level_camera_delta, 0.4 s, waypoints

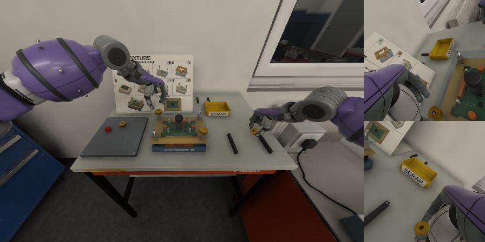R 302 356 359, -7 100 0, -16 -1 99, 12, tips 15 28 124, 15 65 125, 7 45 63, -10 42 56. L -99 262 418, 0 100 0, -64 0 -77, 37, tips 15 -20 125, 24 -73 125, 6 -72 125, -10 -40 66. Base. Head 0 40. Camera 408, 0 65 76, 100 0 0

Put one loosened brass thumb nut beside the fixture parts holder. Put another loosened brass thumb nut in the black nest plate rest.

R475500485494501534488t502519494i503482494m500500500r500499501 L500500500500500500499t500499499i500500500m500501500r500500499 B500500500
